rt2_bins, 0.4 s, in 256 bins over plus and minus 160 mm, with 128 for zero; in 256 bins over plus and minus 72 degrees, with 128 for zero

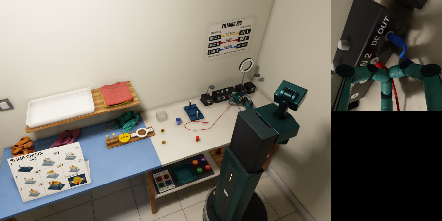R 298 698 837, 1 74 -67, -2 -67 -74, 1, tips 0 -4 134, 9 5 139, -10 6 138. Base. Camera -824 -594 2196, 26 69 -68, 93 -37 -2

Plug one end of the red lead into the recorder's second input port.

0 128 129 132 128 128 128 255 128 128 128 128 128 128 128 128 128 128 128 128
